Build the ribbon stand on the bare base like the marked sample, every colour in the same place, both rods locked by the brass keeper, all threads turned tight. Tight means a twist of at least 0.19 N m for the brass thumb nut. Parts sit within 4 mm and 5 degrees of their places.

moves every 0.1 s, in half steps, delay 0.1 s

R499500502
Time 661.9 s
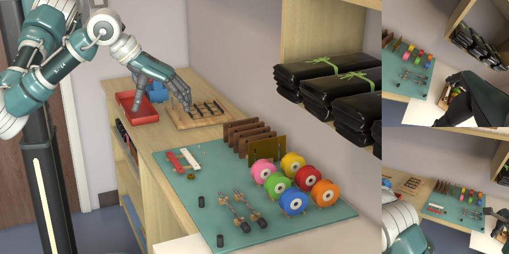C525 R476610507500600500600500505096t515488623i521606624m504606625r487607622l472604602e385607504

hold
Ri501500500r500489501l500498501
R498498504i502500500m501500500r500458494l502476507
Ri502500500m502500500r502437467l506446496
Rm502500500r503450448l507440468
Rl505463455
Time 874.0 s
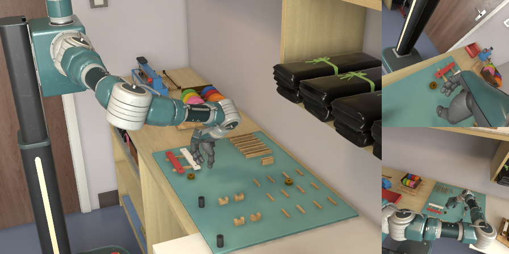C525 R501690576507600505435501576028t515525624i523568626m507568626r490540566l479540559e454612517

R484508398493494505500
R484506402493492505500
R485508414495494506500
R490518444496496504500
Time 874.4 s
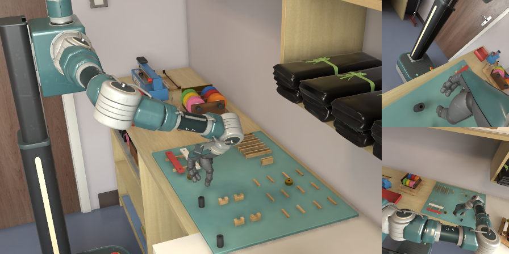C525 R498692553502600501431501572028t515525624i523568626m507568626r490540566l479540559e449609513

R496524473
R497516492
hold
hold
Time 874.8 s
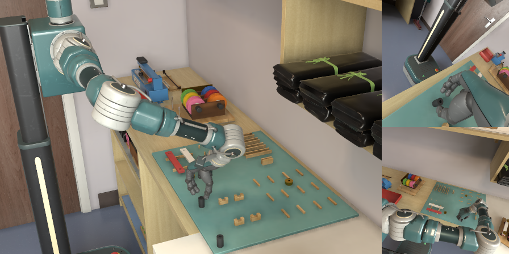C525 R497696545500600500430500571028t515525624i523568626m507568626r490540566l479540559e449610513

hold
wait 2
R498498504
R499498506
hold
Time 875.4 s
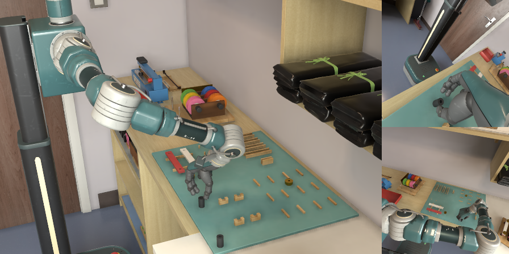C525 R497696545500600499430501571028t515525624i523568626m507568626r490540566l479540559e448609513

hold
R497500501
R498510499
R499520497
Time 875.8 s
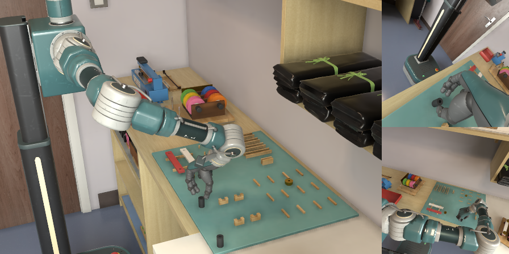C525 R497696545500600499430501571028t515525624i523568626m507568626r490540566l479540559e449610513

R498522499502498501500e516502508
R497518501e510502507
R499508502501500498500
R496504500
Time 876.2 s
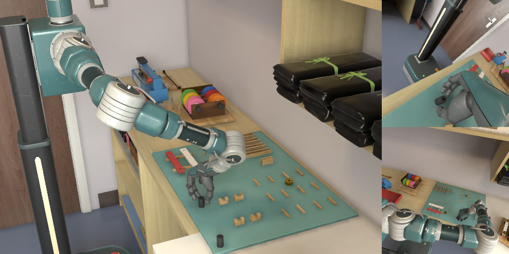C525 R498700545500600500429500570028t515525624i523568626m507568626r490540566l479540559e451610515

hold
Rt500504500i500497500m500496500
Rt500506500i500494500m500494500
Rt500506500m500494500
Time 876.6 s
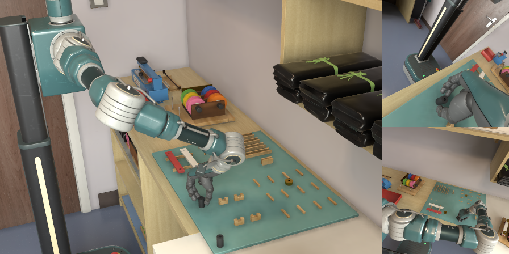C525 R497701545500600500429500571024t515527625i523567626m507566626r490540566l479540559e451611515

Rt500505500i500494500m500494500
Rt500505500i500494500m500494500
Rt500505500i500494500m500494500
Rt500500499i500494499m500499499
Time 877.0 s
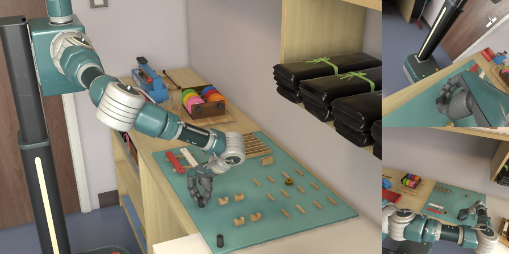C525 R497701545500600500429500571012t515532625i524559626m507560626r490540566l479540559e451611515

Rt500505498i500498499m499497498
Rt501511496i499497498m499495497r500500498l500500499
Rt501513497m499494498r500500497l500500497
Rt501511497i499496499m500494498r500500497
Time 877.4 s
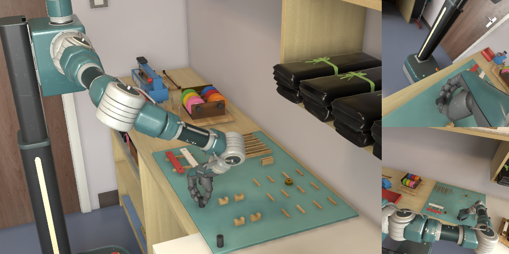C525 R498701545500600500429500571010t515533624i524558625m506559626r490540565l479540558e451611515

Rr500500497l501500498
Rr500500497l501501498
Rr500500497l500501498
hold
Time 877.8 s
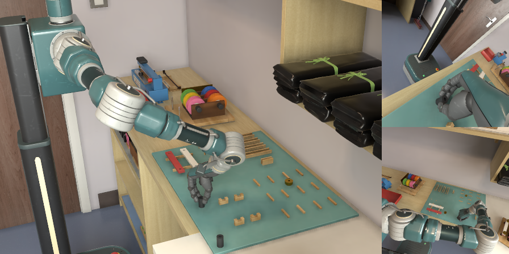C525 R497701545500600500429500571010t515534624i524558626m507559626r490540561l479540555e451611515

R499496502r500500497l500500498
R496480507
R495464518r500501498l500501498
R492468552
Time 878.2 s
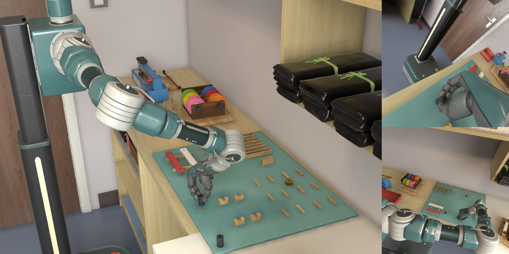C525 R497698546500600500429500571010t515534624i524558626m507559626r490540558l479541553e450610514

R487480588
R482488605r499501499l500501499
R483488608
R481488607
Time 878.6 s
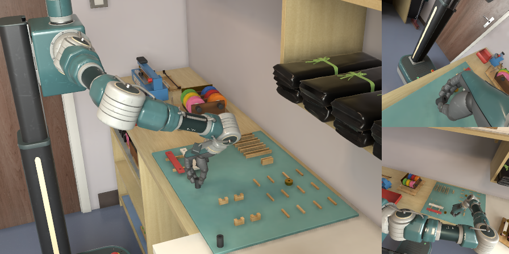C525 R495694564500600500429500571010t515534624i524558626m507559626r490541557l478542551e451610515

R481488607t500509497r500501499e532510521
R483488608502500501500
R483488608
R481490607
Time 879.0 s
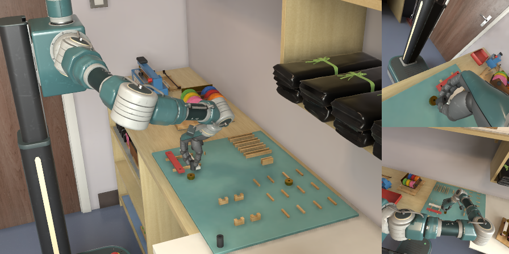C525 R492692588500600500429499571010t515533624i524558626m507559626r490542556l478542551e458613520

R483488608503500499500
R483488608
R481488607e548516551
R481488607e551514559
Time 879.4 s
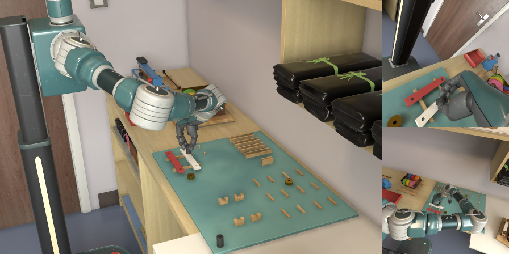C525 R489690609500600501429499571010t515533624i524558626m507559626r490542556l478542551e468618529

R483488608e549514563
R483490608
R483488608
R482488605502500501500
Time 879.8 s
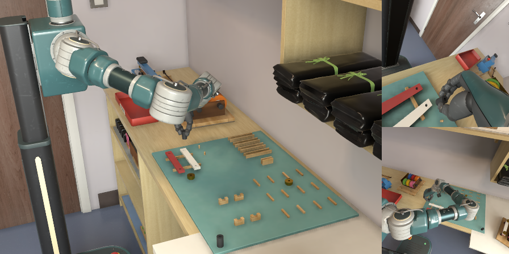C525 R485687635499600501429499571010t515533624i524558626m507559626r490542556l478542551e479621543

R484488606e537510582
R483488608503502499500e534504587
R483488608
R481490607
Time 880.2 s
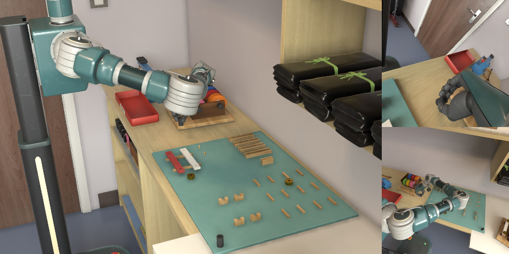C525 R482685659499600502430497571010t515533624i524558626m507559626r490542556l478542551e487624562

R483490608
R483488608503500499500e512502600
R483488608e506498599
R482490605t501511497i499495498m499492497r500501500e499500600
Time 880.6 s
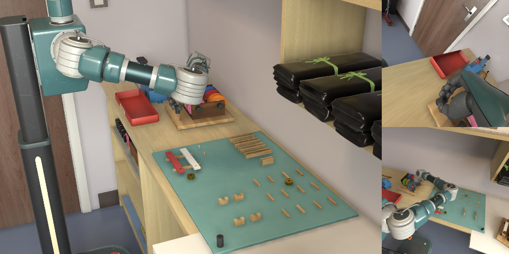C525 R479683683499600503430497571010t515533624i524558626m507559626r490542556l478542551e491625584

R481490607t502513497i499494498e491502601
R483488608m499492496e485498605
R483488608502500501500t501514496e477496607
R483488604e469496601
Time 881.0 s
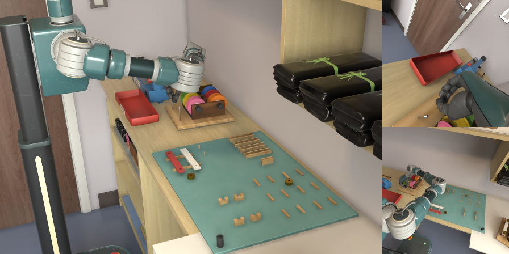C525 R475680706499600503430497571009t516533625i524557625m506558626r490543556l478542551e489625607

R484492593503500499500e466496593
R489502566
R492510538
R497508514
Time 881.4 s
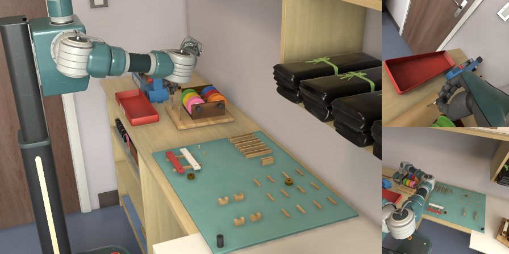C525 R473680724498600504429496571009t515534625i524557625m506558626r490543556l478542551e483624626

hold
hold
hold
hold
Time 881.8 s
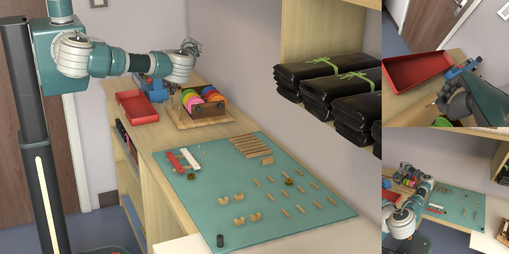C525 R473681725499600505430496571009t515534625i524557625m506558626r490543556l478542551e481625628

R497500501
R496500498
R495502497498500499500
R497506496496500498500
R497506496496500500500
R497506496
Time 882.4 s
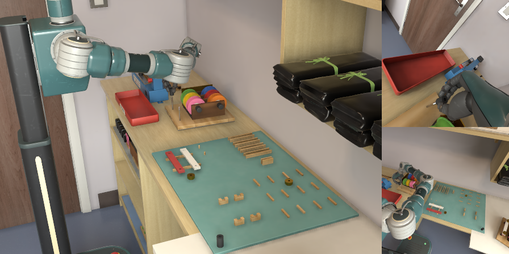C525 R472682724499600503429497571009t515534625i524557625m506558626r490543556l478542551e481625628

R496506498498500499500
R496506498
R496504498
R498506499t499513496i499494498
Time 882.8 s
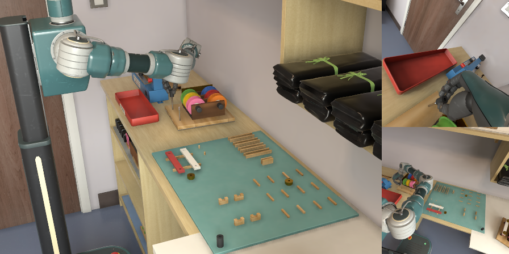C525 R472683724499600502429498571009t515534625i524557625m506558626r490543556l478542551e481625629

R498510499
R498510499
R498510499
hold
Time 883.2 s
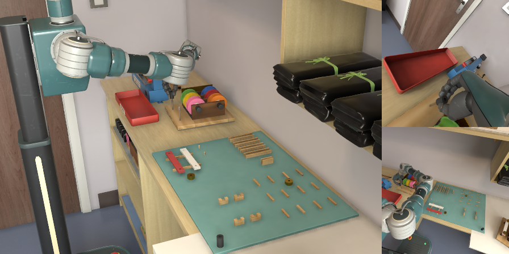C525 R472685724499600502429498571009t514534624i524557625m506559626r490543556l478542551e480626629

hold
hold
Rt502513496
hold
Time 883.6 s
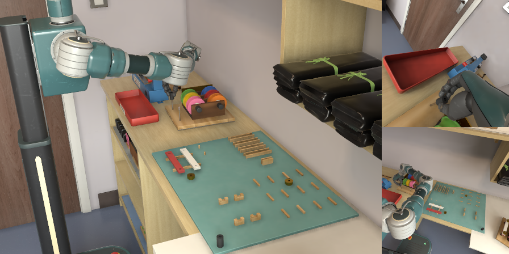C525 R472686724499600502429498571009t514534624i524557625m506559626r490543556l478542551e480627629

hold
R499500497
hold
hold
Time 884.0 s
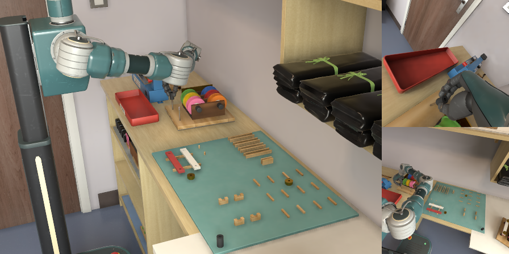C525 R472686724499600502429498571009t514534624i524557625m506559626r490543556l478542551e480627629

R496502498
R496516498
R497532501
R497544501500498500500
R497546501
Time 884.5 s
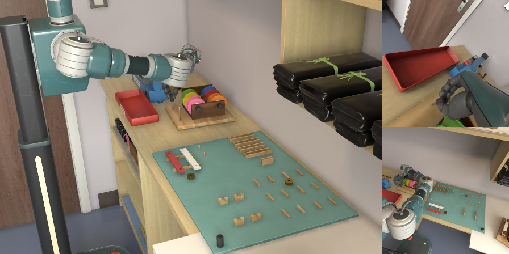C525 R472690724499600502430498571009t514534624i524557625m506559626r490543556l478542551e479629629

R498536499
R498522499t502513496i498494497m501493497
R498510499e496500503
Re499496502
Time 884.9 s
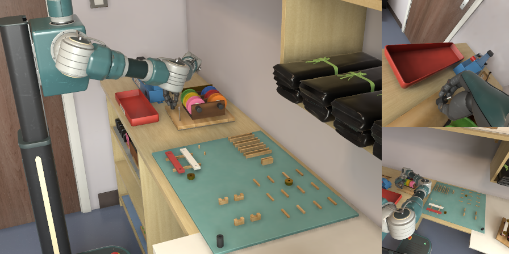C525 R472697724499600502429498570009t514534624i524557625m506559626r490543556l478542551e477633630

hold
Rt502512497i499495499m499494498
Rt501507498i500497499m499496498
Rt500502499i500499499m500498499
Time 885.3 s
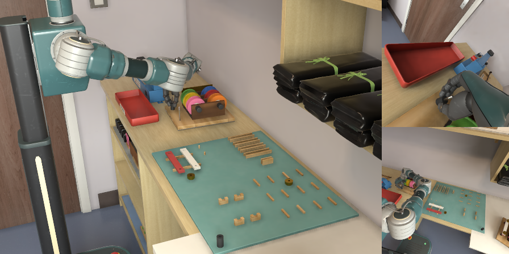C525 R472698724499600502429498570010t515533625i523557625m507559626r490543556l478542551e477633630

Rt500499500i500500499m501500500
Rt500499500i500501500m501501500
Rt500499500i500502500m500502500
Rt500498500i500503500m500503500
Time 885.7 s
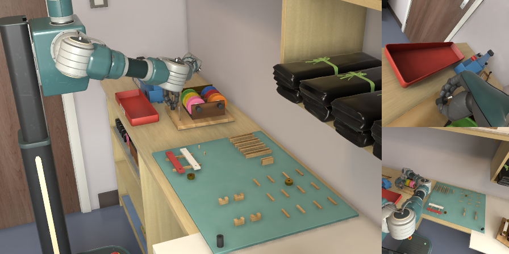C525 R472698724499600502429498570012t514531625i523558624m507560626r490543556l478542551e477633630

Rt500495499i500506500m500507499r500499501l500499501
Rt500496500i500506501m499505500r500498504l501498504
Rt501498500m499503500r500499503l500499503
Ri500502500r500499507l501498505
